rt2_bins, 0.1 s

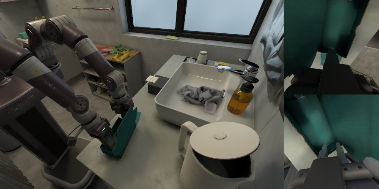R 574 -78 55, 41 -8 -91, 88 -21 42, 31. L 574 76 44, 12 -6 -99, -99 1 -12, 1. Base. Camera 816 -294 559, -28 71 -64, 95 31 -7

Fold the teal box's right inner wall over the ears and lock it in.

0 128 128 126 128 128 128 171 128 128 128 128 128 128 238 128 128 128
